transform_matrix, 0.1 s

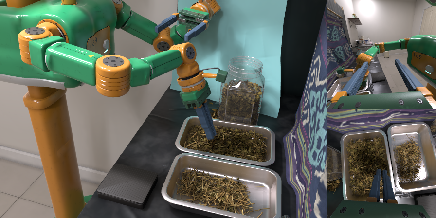R 479 -57 86, 40 -6 -92, -17 -98 -1, 6. L 337 45 316, -23 -97 -7, -97 22 6, 80. Camera 593 -775 613, -28 80 -53, 94 33 0
right matrix: 0.901 -0.173 0.398 0.479 -0.161 -0.985 -0.063 -0.057 0.403 -0.007 -0.915 0.086; gripper: 0.006
left matrix: 0.047 -0.973 -0.225 0.337 -0.083 0.221 -0.972 0.045 0.995 0.064 -0.071 0.316; gripper: 0.080

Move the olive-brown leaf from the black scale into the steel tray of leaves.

right matrix: 0.905 -0.029 0.424 0.504 -0.034 -0.999 0.004 -0.019 0.424 -0.018 -0.906 0.073; gripper: 0.008
left matrix: 0.046 -0.973 -0.226 0.337 -0.083 0.221 -0.972 0.046 0.996 0.064 -0.070 0.316
